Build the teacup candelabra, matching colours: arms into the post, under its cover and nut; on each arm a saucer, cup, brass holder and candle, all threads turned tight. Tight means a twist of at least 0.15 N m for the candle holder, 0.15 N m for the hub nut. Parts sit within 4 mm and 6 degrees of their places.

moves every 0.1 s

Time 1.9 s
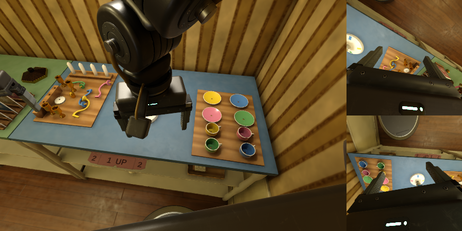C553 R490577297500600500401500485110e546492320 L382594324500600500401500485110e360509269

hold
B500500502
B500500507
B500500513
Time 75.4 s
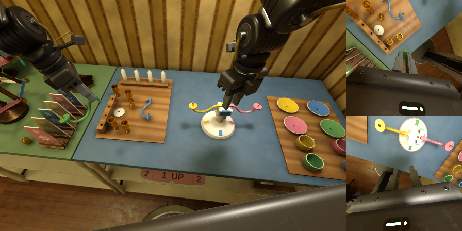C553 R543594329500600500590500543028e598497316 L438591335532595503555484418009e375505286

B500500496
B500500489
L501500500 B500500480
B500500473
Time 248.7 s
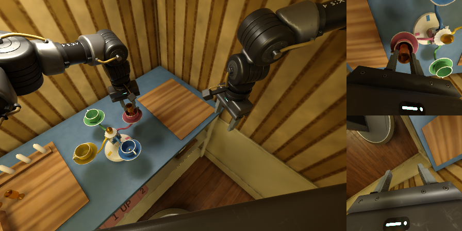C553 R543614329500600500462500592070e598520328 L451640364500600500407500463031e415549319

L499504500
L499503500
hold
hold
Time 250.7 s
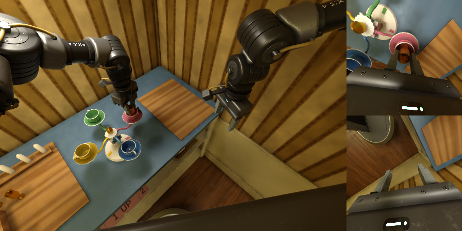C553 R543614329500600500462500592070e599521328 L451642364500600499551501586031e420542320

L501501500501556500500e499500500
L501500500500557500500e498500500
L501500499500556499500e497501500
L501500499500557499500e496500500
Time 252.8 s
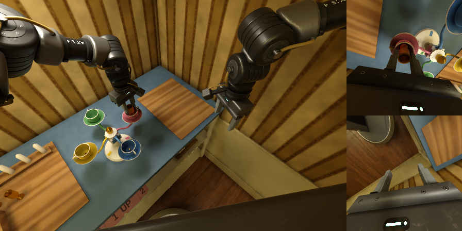C553 R543614329500600500462500592070e599520328 L451641364500600500437500423031e421537319

hold
hold
L500501500500496500500
L500501500500478500500
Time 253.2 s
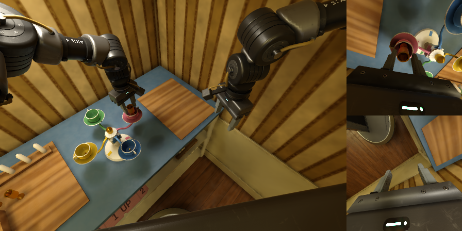C553 R543614329500600500462500592070e599520328 L451640364500600500438500421040e421537319

L500501500500458500500
L499500500500448500500
L500500500500446500500
L500500500500445500500
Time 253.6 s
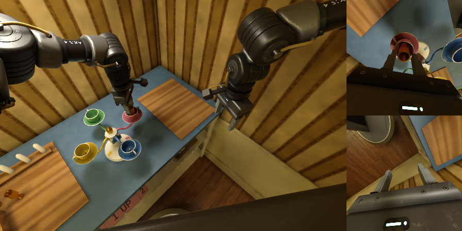C553 R543614329500600500462500592070e599520328 L451640364500600500502500400040e418542319

L500501499500445500500
L500501500500446500500
L500501500500445500500
L500500500500446500500e498508501
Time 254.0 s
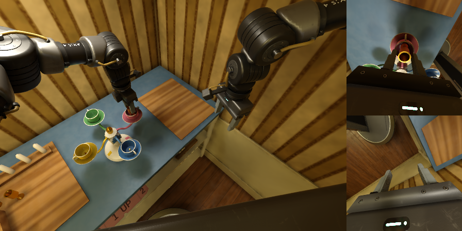C553 R543614329500600500462500592070e599520328 L451641364500600500574500432040e416548319

L500500500500446500500
L501500500500446500500e501501501
L500501499500446500500e500498501
L500499500500445500500e500498500
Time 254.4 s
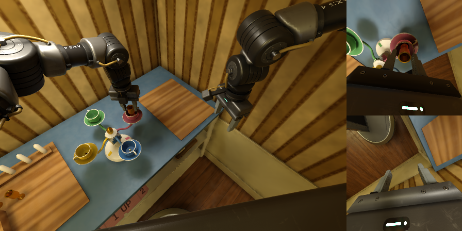C553 R543615329500600500462500592070e599521329 L451642364500600500600500505040e416549319

L500500500500445500500e501499500
L500501500500446500500
L500501500500445500500e500502500
L500501500500445500500e501499499
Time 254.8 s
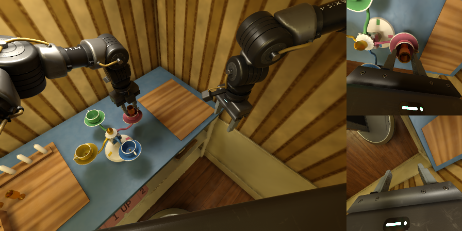C553 R543615329500600500462500592070e599521329 L451642364500600500566500575040e416551319

L500499500500445500500e501496501
L500499500500445500500e501498500
L500500499500445500500e500501501
L500501500500446500500e501501500
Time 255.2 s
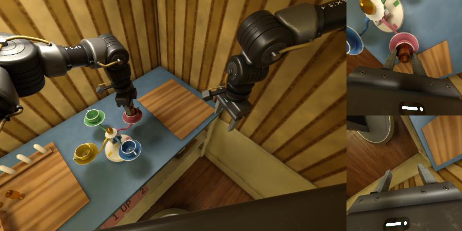C553 R543615329500600500462500592070e598521329 L451642364500600500492500600040e416550319

L500501500500445500500e501500501
L500500500500445499500e499501501
L501499500500445499500e498503500
L500500500500445500500e500502499
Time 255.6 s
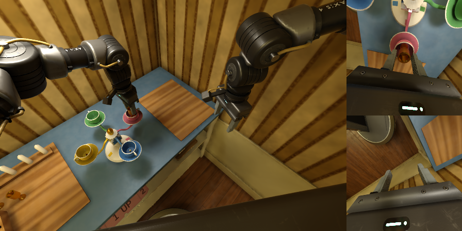C553 R543616329500600500462500592070e598521329 L451643364500600500422500563040e416551319

L500502499499446500500e501503499
L500499500500445500500e500499500
L500501499500449500460
L500500499500468500500e499503500
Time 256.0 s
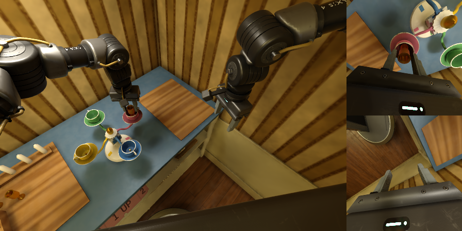C553 R543615329500600500462500592070e598521329 L451643364500600500400500490039e416552319

L499500500500488500500
hold
L500500500500504500500
L500500500500524500500
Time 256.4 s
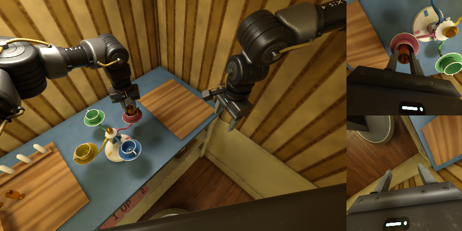C553 R543615329500600500462500592070e598521329 L451643364500600500402500481030e416552319

L500500500500544500500
L500499500500554500500e504484502
L500499500500557500500
L500499500501557501500
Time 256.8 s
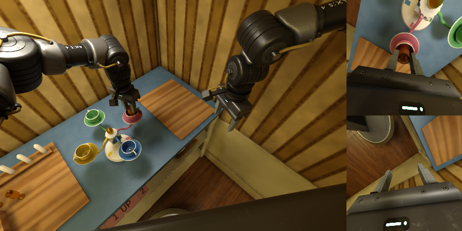C553 R543615329500600500462500592070e599521329 L451643364501600499414501552030e417547320

L501500500501556501500
L500500500500557500500
L500500500500557500500
L500500500501556501500e502496500
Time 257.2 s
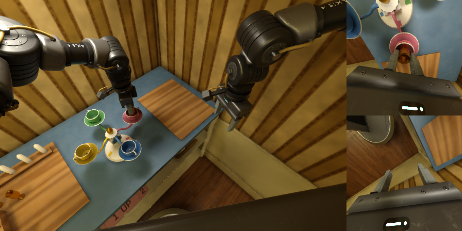C553 R543615329500600500462500592070e599521329 L451643364501600499481501598030e420542320

L500500500501556501500e500501500
L500500500501557500500e499499500
L500500500501557500500e499499500
L500500500501556500500e498501500
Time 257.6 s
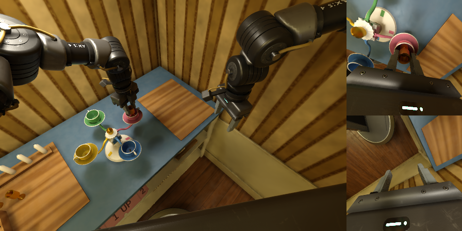C553 R543615329500600500462500592070e598521329 L451643364500600500559500581030e420542320

L500500500500557500500e498502500
L500500500500556499500
L500500500501556499500e498498499
L500500500501557500500e497503500
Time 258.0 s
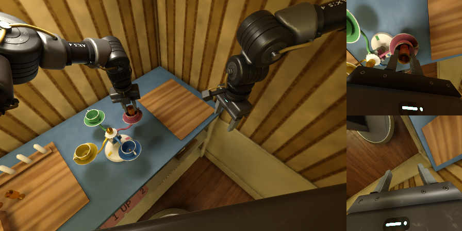C553 R543614329500600500462500592070e598521328 L451642364500600500599500511030e420541320

L499500499500558500500e498503500
L499500500500557500500e499499500
L499500500500557500500e501498500
L499500499500557500500e500499500
